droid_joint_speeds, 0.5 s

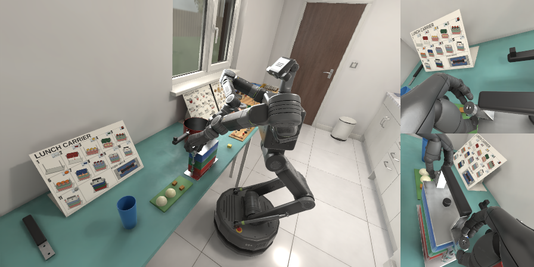R joints 112 20 -101 126 -121 67 -81, 368 62 194, -3 17 -98, 93 37 4, 30, tips 15 24 124, 23 69 125, 6 70 126, -10 42 64, -21 39 59. L joints -24 133 15 126 62 -32 94, 457 261 191, 5 -17 -98, -99 -12 -3, 29, tips 15 -25 124, 24 -69 125, 6 -69 126, -10 -40 66, -21 -39 60. Torso joints 259. Base. Camera 363 1037 764, 8 -85 -51, -99 -14 9

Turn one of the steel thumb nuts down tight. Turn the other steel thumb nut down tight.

[0.00, -0.01, 0.00, 0.00, 0.00, 0.00, 0.00, 0.78, 0.000, 0.008, 0.000, 0.000, -0.008, 0.000, 0.000, -0.011, -0.002, 0.000, -0.001, 0.002, 0.000, 0.000, 0.000, 0.00, 0.01, 0.01, -0.01, 0.01, 0.00, 0.00, 0.79, 0.001, -0.007, 0.002, 0.000, 0.007, 0.003, 0.000, 0.010, 0.000, 0.000, 0.000, 0.000, 0.000, 0.000, 0.000, 0.000, 0.000, 0.000, 0.000]
